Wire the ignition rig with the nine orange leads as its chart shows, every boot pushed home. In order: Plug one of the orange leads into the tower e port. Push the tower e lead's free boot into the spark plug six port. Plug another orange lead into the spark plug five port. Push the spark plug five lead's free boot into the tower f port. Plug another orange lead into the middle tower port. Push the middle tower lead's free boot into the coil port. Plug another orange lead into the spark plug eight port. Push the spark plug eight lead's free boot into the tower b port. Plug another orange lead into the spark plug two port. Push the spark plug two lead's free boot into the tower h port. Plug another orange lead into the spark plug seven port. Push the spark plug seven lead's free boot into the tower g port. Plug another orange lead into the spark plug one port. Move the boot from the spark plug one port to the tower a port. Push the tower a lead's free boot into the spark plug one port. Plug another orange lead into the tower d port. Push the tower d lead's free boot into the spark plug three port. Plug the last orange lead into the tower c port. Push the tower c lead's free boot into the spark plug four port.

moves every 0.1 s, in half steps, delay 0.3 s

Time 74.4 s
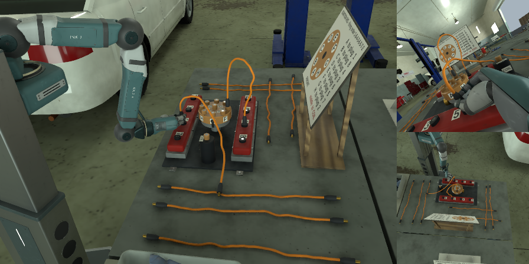C533 R473681554550524583586488451003t514534624i516558625m507545563e440589531

R500510500
hold
hold
hold
hold
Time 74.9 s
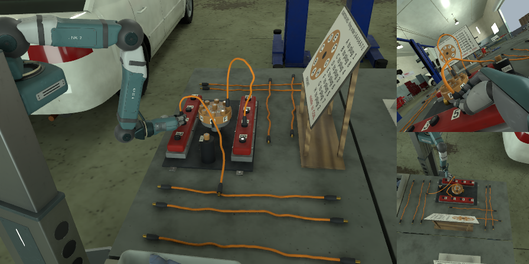C533 R473682554550523583586487451003t515534624i517558625m507545563e440590531

R500504500
R500500500
R500496500
R500494500t503530487
R500490500
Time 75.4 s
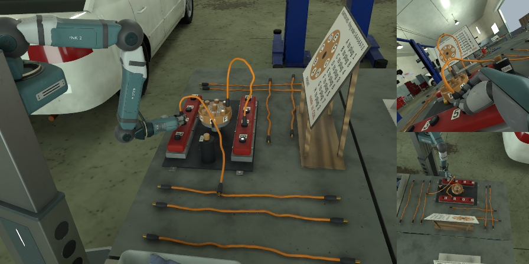C533 R473681554550523583586487451003t515534624i517558625m507545563e440590531

R499490501
R499492501
hold
Rt505531486
hold
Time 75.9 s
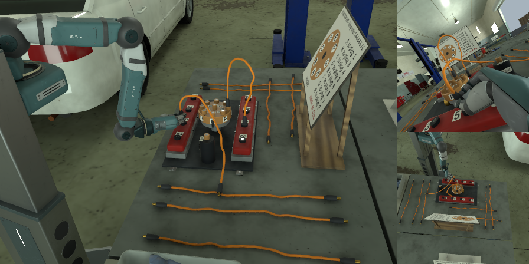C533 R473680554550524583587488451003t514534624i516558625m507545563e440587531

R500500500
hold
hold
hold
hold
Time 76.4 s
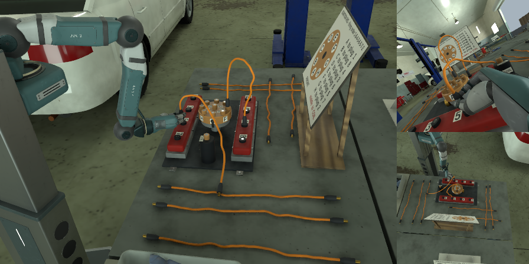C533 R473679554550524583586488451003t515534624i516558625m507545563e440587531

hold
hold
hold
hold
hold
R501504501505500507500
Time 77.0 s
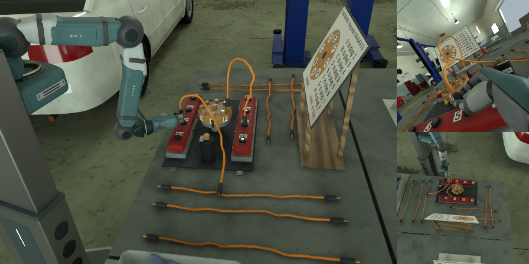C533 R473679554550524583586488451003t515534624i516558625m507545563e440587531

R503506503509502514500
R501506501
R500506500502500504500
hold
Rt506531486
hold
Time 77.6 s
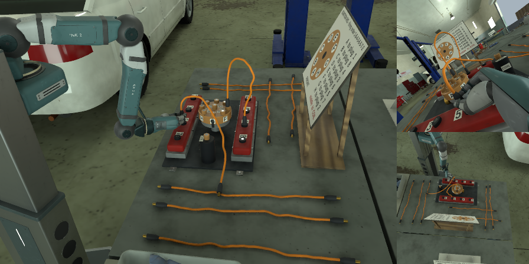C533 R473681554549523584587495450003t515534624i516558625m507545563e441587532

hold
hold
R500502500
hold
R500504500
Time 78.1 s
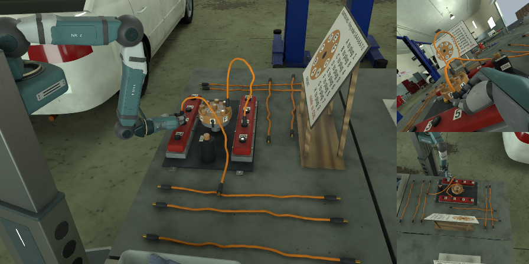C533 R473681554549524584587495450003t518533624i516558625m507545563e441587532

R500504500
R500506500t500531486
hold
R500506500
hold
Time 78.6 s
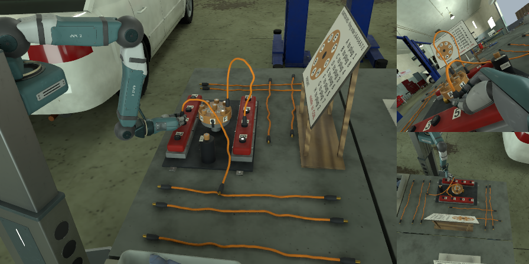C533 R473682554549523584587495450003t520534624i516558625m507545563e440588532

hold
R499502501
R499500501
Rt498531486
R501500501
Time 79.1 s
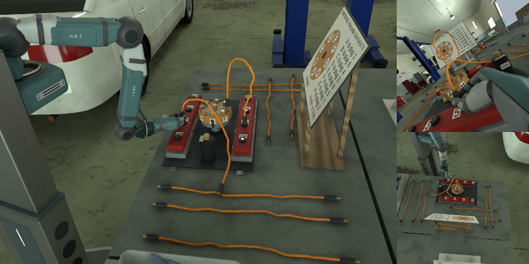C533 R473682554549523584587495450003t520534624i516558625m507545563e440588532

R501498501
R503500500
R501502499
R499504499
R500504500
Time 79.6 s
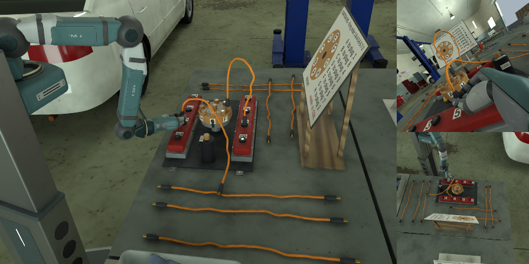C533 R473681555549524584587495451003t519534624i516558625m507545563e440587532

hold
R501504499t498531486
R500502497
R499500499
R499500499500500500500
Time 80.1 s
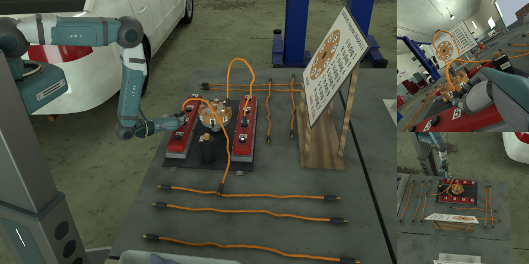C533 R473682554549523584587495450003t519534624i516558625m507545563e440588531

R499498499
hold
R497500500t497531486i506468483
R499504501
hold
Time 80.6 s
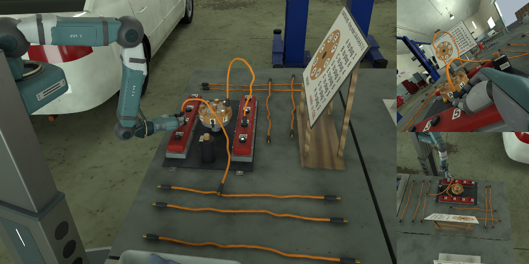C533 R473681554549523584587495450003t518534624i516558625m507545563e441587531

R500506500
hold
R499502501
R499500504
hold
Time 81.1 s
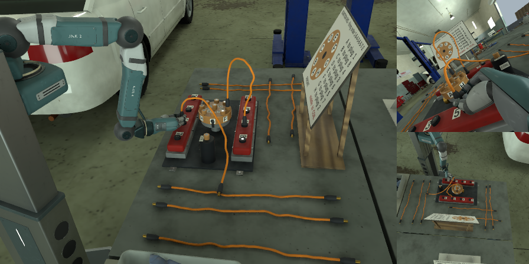C533 R473682554549523584587495450003t517534624i516558625m507545563e440588531

R502500504
R502500504500500500500
R503500503
R506498503
hold
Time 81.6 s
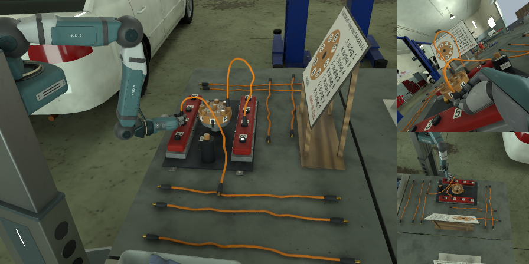C533 R473681555549523584587495451003t516534624i516558625m507545563e440587532

R503502500
R499504499
R499506499
hold
R499504499
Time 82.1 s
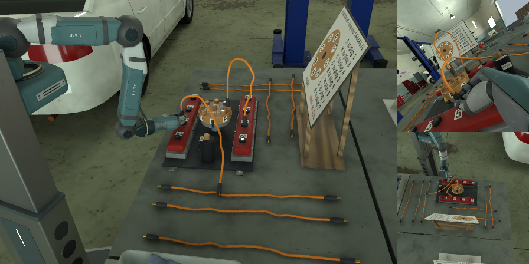C533 R473681555549523584587495451003t514534624i516558625m507545563e440587532

R501500499499500501500
Rt503531486
hold
R500498497
R501498496
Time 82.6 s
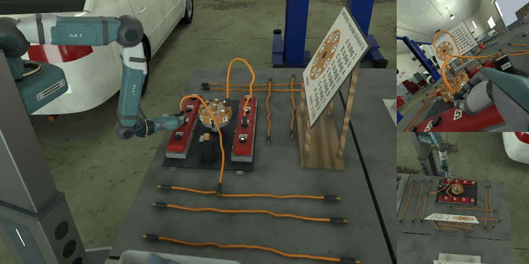C533 R473681555549523584587495450003t514534624i516558625m507545563e440587532

R501500496500500500500
R500502500
R500504500
R500506500
Rt505531486
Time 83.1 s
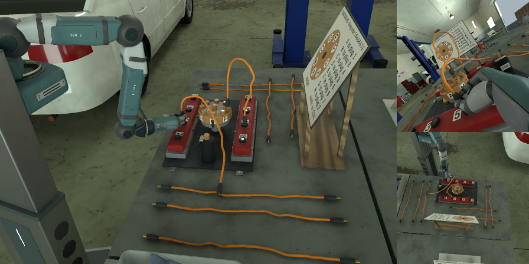C533 R474681554549523584587496450002t513534624i516558625m507545563e441587531

hold
R499504501
R499500501
hold
R500502500
